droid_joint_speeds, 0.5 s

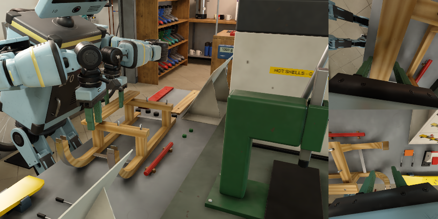R joints 123 64 -89 110 -82 98 35, 453 -336 1053, 1 1 -100, 21 -98 -1, 46. L joints 108 13 -85 123 88 -95 22, 310 -3 976, 0 -1 -100, 100 4 0, 57. Torso joints 442. Base. Camera 973 -1022 1436, -36 85 -38, 92 39 1

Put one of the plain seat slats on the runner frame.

[0.00, 0.00, 0.00, 0.00, 0.00, 0.00, 0.00, 0.59, -0.03, 0.00, -0.03, 0.00, -0.05, 0.02, 0.00, 0.57, 0.000, 0.000, 0.000, 0.000]
